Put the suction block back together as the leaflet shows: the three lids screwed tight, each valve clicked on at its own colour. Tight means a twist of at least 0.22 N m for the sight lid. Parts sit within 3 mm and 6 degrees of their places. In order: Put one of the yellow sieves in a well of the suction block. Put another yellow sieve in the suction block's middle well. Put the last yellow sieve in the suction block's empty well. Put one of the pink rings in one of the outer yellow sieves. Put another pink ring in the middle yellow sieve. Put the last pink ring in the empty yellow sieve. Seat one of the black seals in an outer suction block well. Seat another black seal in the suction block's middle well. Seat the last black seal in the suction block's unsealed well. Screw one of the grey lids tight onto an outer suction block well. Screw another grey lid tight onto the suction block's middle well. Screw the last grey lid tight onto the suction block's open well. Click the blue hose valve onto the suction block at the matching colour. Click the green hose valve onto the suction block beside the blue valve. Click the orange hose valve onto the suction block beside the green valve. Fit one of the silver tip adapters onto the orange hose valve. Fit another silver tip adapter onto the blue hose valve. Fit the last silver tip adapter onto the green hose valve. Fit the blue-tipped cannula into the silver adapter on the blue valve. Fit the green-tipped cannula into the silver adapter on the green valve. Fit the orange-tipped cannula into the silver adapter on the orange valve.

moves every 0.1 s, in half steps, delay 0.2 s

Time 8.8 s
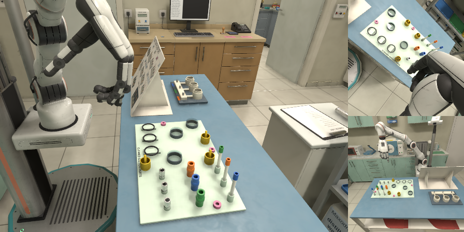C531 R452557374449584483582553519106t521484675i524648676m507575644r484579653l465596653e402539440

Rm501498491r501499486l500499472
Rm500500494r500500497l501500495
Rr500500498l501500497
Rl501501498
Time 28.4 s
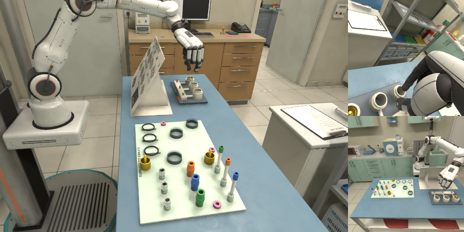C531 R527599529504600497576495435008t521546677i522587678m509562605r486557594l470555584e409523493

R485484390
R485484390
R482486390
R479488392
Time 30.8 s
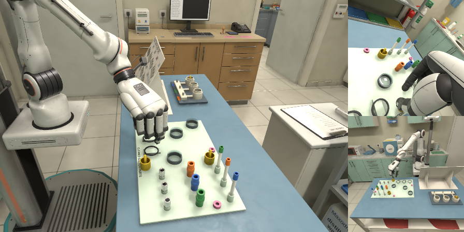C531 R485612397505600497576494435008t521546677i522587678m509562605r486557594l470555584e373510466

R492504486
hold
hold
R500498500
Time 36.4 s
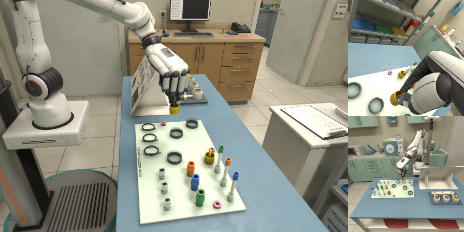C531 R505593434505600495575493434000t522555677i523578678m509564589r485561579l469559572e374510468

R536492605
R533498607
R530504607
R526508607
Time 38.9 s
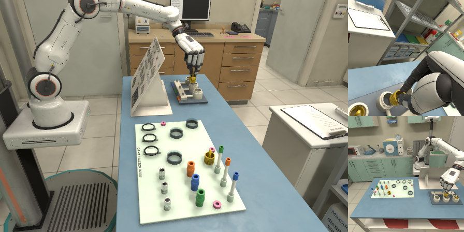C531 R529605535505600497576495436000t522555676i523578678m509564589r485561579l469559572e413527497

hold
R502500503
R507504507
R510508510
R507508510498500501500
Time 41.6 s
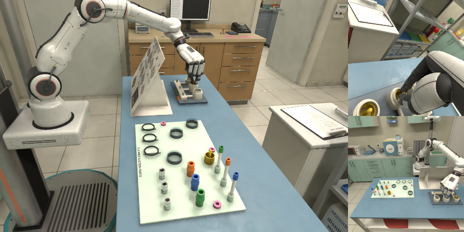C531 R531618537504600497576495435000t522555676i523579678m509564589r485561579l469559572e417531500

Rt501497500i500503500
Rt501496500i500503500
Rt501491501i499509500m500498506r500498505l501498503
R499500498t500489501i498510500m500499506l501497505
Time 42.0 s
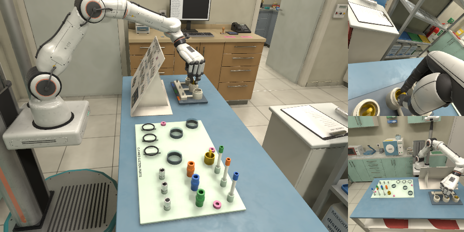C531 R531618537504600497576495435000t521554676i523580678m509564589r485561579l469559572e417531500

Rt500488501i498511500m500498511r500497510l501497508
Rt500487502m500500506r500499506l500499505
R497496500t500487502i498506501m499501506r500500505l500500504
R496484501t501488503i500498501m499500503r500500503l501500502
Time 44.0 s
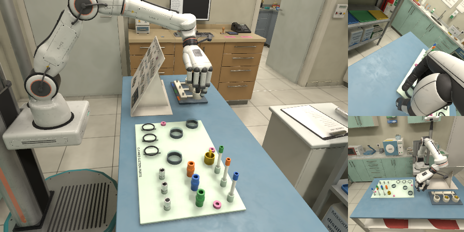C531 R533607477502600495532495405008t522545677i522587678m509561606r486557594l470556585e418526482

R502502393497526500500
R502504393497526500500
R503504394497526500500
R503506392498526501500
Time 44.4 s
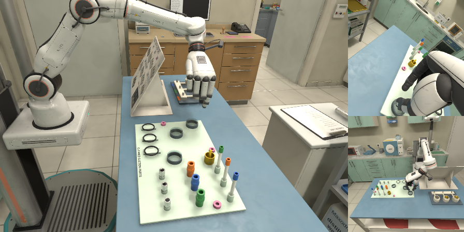C531 R533608454501600495513495401008t522545677i522587678m509561606r486557594l470556585e423528475

R503508392500526500500
R502510393499528498500
R501512396497526500500
R502514397497526500500
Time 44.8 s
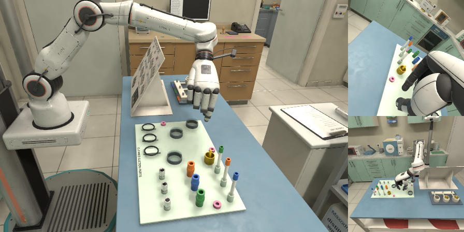C531 R534609430500600495493495400008t522545677i522587678m509561606r486557594l470556585e429533468

R502514400497524500500
R502514407497522500500
R501510430500516500500
R500508456500512500500
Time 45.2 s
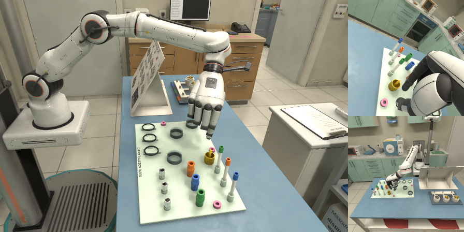C531 R534613408499600495473495404008t522545677i522587678m509561606r486557594l470556585e437542459

R498502474497506500500
R499500491497502500500
hold
hold
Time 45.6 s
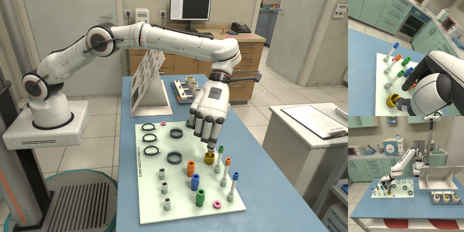C531 R535615396498600495464495407008t522545677i522587678m509561606r486557594l470556585e442550453

hold
hold
R498496504
hold
hold
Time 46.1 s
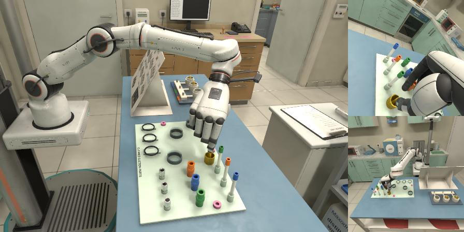C531 R535615396498600495464494407008t522545677i522587678m509561606r486557594l470556585e442550453

hold
R497506502
R497514502
R497522502
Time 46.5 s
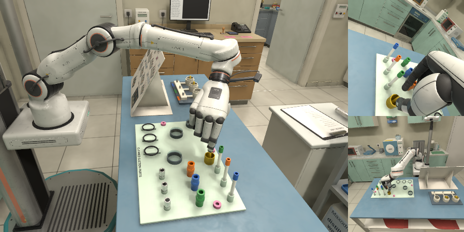C531 R535615396498600494464494407008t522545677i522587678m509561606r486557594l470556585e442550453

R496522501
R496518501
R497512500
hold
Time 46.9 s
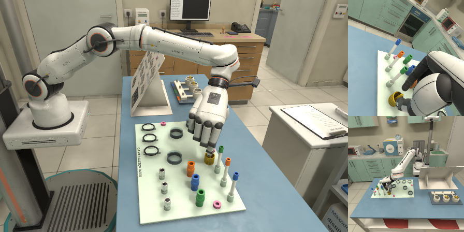C531 R534619397498600494464494407008t522545677i522587678m509561606r486557594l470556585e442550453

R498500501
R498498501
hold
Rt499502500i500497500
Rt499504500i500495500
hold
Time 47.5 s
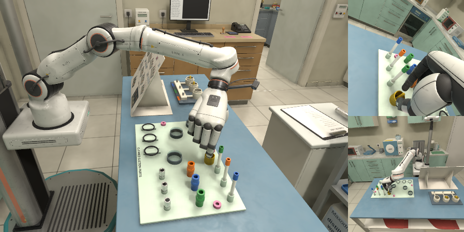C531 R534621397498600494464494407008t522546677i522587678m509561606r486557594l470556585e442550453

Rt500504500i500495500
Rt500504500i500495500
Rt500504500i500495500
Rt500504500i501494500
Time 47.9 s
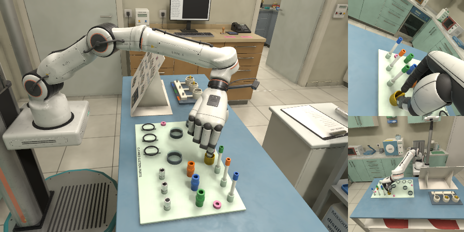C531 R534621397498600494464494407000t521550677i522581678m509561606r486557594l470556585e442550453

Rt500501500i500498500
Rt501504498i501495498m500500499r500500499l500500499
Rt501509497i502491496m500500495r500500496l500500496
Rt501512496i502489496l501500496
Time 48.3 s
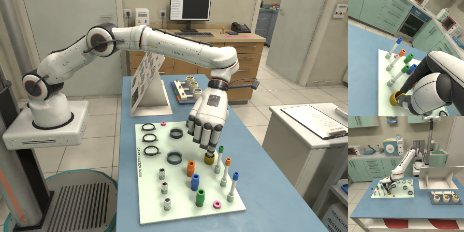C531 R534621397498600494464494407000t521552677i523578679m509561606r486557594l470556585e442550453

Rt501511497m500500495r500500496l501501496
R497496500m500500495r500500496l501501496
R497488500r500500496
R498476501m500500496r500501496l500501497
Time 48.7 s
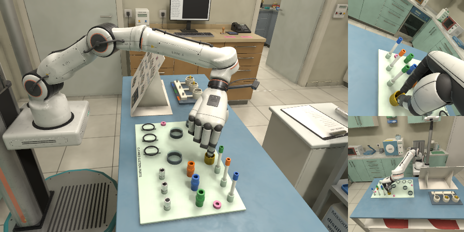C531 R534621397498600494464494407000t521553676i523577678m509562600r486557589l470556580e442550453

R498460501m500500496r500501496l500501497
R497450502
R496456501m500500496r500501496l500501497
R497470500m500501496l500501497
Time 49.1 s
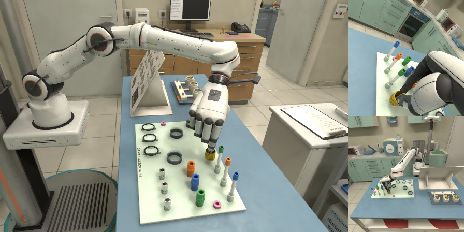C531 R535615397498600494464494407000t521553676i523577678m509562595r486558584l470558576e442549453

hold
R498494501m500501497r499502498l500501498
hold
R498498501
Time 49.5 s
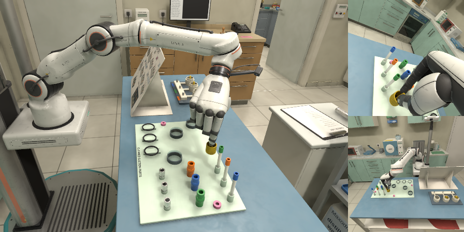C531 R534610397498600494464494407000t521553676i523577678m509563590r486558581l469559573e441549453

R497500502
R497498512500496500500
R498496528500492500500
R497494554500484500500
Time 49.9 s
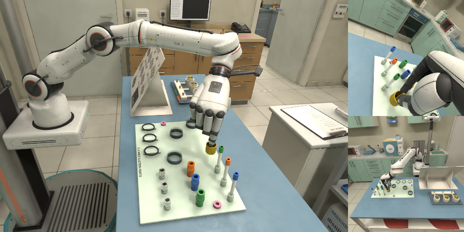C531 R534610397498600494464494407000t521553676i523577678m509563589r486560580l469560572e442549454

R495494575499478498500
R493492593499472498500
R495492602500470500500
R494492608502468499500
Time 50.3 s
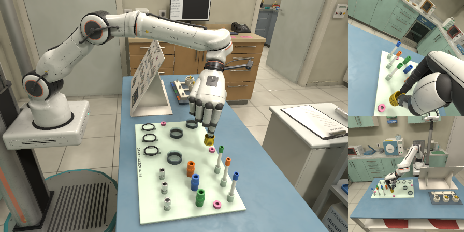C531 R534609410499600494477494403000t521553676i523577678m509563589r486560580l469560572e436541459

R493492606502468499500t502511497m500501500r500501499
R493492603501468502500
R496494604501468502500
R494494605502468499500
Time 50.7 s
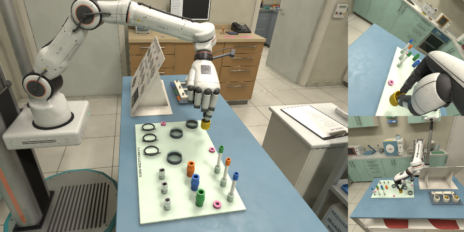C531 R534608433500600493501493400000t521553676i523577678m509564589r486560579l469560572e427531468

R493492603502468499500
R493492603503468500500
R494494605503468500500
R496494607503468500500
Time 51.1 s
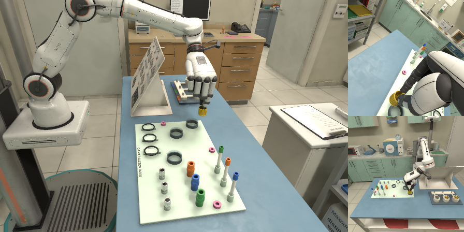C531 R533607456502600493526493404000t521553676i523577678m509564589r486561579l469560572e419526475

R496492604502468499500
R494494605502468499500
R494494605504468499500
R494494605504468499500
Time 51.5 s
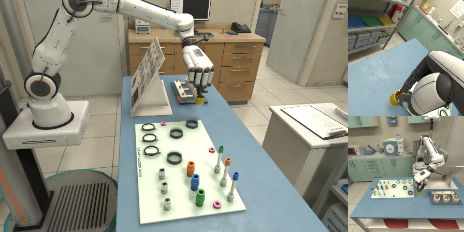C531 R533606479503600494548493412000t521553676i523577678m509564589r486561579l469560572e414523480

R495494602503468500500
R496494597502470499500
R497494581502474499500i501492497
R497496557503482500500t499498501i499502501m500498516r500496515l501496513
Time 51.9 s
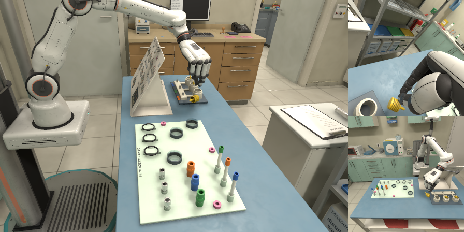C531 R532605502504600495567494426000t522557675i524574677m509564589r486561579l469560572e411522485

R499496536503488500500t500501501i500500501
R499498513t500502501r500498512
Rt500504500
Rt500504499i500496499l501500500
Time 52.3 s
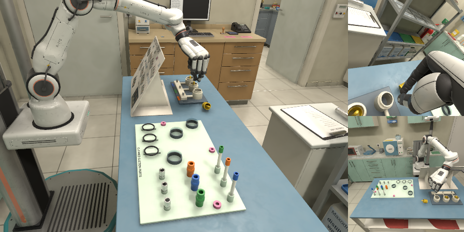C531 R532605514504600496576494435000t521556677i523575678m509562603r486557593l469555583e410523489

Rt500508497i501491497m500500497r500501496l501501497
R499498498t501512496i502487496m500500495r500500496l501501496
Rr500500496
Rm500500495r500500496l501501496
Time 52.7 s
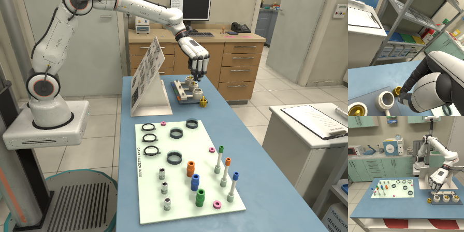C531 R532605514505600496576494435000t521557676i523574678m509562603r486558592l470556583e410522488

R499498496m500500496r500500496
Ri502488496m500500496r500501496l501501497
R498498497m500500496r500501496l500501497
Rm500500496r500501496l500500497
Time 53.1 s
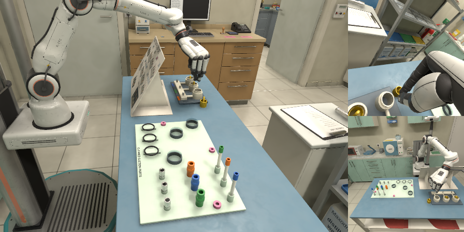C531 R532605513505600497576494435000t521557677i524573678m509562597r486557587l470557578e410523488

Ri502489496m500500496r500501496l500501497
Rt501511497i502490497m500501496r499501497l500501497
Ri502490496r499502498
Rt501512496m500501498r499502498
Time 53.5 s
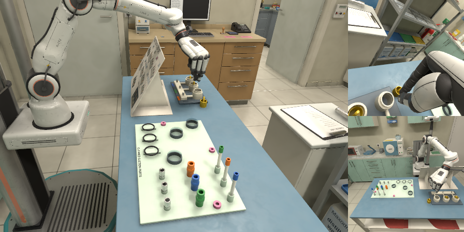C531 R532605513505600497576494435000t521557677i524573678m509562592r486559582l470558574e410522488

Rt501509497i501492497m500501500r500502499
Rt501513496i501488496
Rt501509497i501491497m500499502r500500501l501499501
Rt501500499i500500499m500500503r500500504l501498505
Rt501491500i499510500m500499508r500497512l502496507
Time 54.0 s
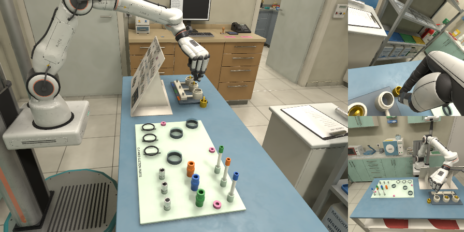C531 R532605513505600497576494435000t521558677i523574678m509564590r486561580l469559573e410522488

Rt501488500i498517501m500499513r500497510l500498506
Rt500490500i499511500
Ri499505500m500498505r500500503l500500502
Rm499500502r500500502l500500502
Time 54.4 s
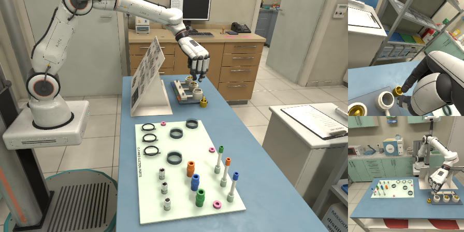C531 R532605513505600497576494435004t522549677i522586679m509562602r486557591l470556580e410522488

Rl500500502
R503502493l500500503
R507508485
R515518472l501500502
R524528458
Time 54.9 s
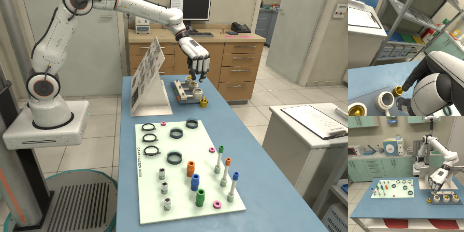C531 R533605513505600497576494435007t521546676i522587678m508562605r486557593l469556583e410523488

R528536450
R530538449499502498500
R524532458
R517520468
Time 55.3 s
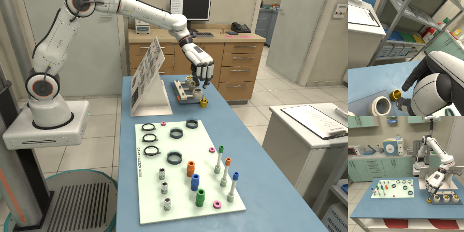C531 R538611505504600497576495435007t521546676i522587678m508562605r486557594l470556585e414524487

R507508483
hold
hold
hold
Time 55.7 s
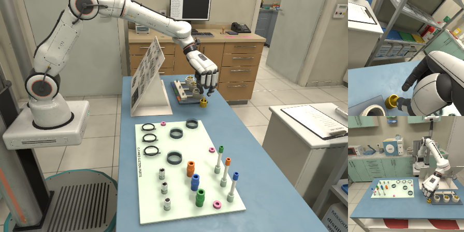C531 R542616499504600496575494435007t521546676i522587678m508562605r486557594l470556585e417526485

R497500500
R497506502
R497512502
R497518502
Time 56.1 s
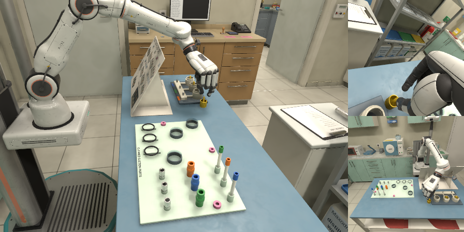C531 R542617499505600496575494435007t521546676i522587678m508562605r486557594l470556585e417526485

R496522501
R496520501
R497514500
R499506498
